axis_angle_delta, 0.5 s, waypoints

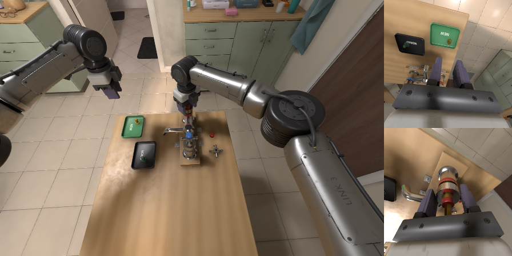R 658 -12 112, 0 0 -100, 62 -78 0, 51. L 656 249 209, 0 0 -100, 100 1 0, 26. Base. Camera 231 -4 586, 56 -4 -83, -6 -100 0

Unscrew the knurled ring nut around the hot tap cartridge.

right position: 0.1 0.0 0.0; rotation: 0.00 -0.01 -1.00 68.3
left position: 0.0 0.0 0.0; rotation: -0.95 0.31 -0.01 0.2
base: 0.0 0.0 0.0
